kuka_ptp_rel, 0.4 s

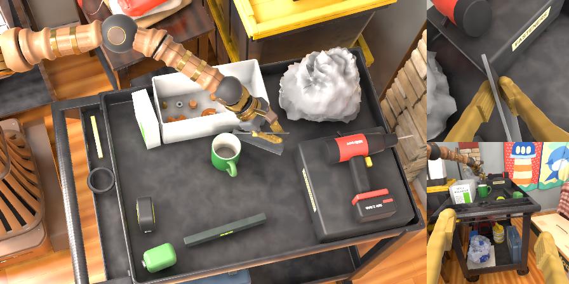R joints 139 58 17 139 64 -34 35, 337 -94 984, 19 98 -7, 92 -20 -32, 100. L joints 154 74 -10 50 -62 -27 -168, 391 882 904, 46 54 -70, 76 -65 0, 3. Torso joints 297. Camera 959 453 2438, -36 16 -92, 32 95 4

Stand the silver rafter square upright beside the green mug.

L: PTP_REL {A1 -10.12, A2 1.03, A3 6.87, A4 -1.57, A5 2.50, A6 2.88, A7 -1.29}
L: GRIP(0.0)
